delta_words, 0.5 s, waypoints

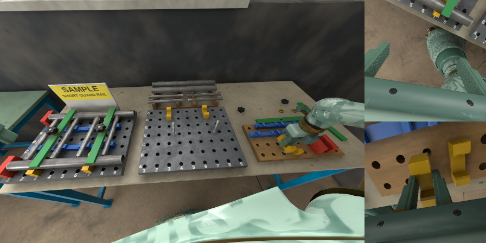R 457 475 263, 0 100 1, 100 0 6, 24. L -393 198 109, 1 100 0, 97 -1 26, 110. Base. Head -15 51. Camera 525, 0 77 63, 100 0 0

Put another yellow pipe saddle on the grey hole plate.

R left 176 up 27 near 20 tipaway 1 close 24 L left 1 B500500500
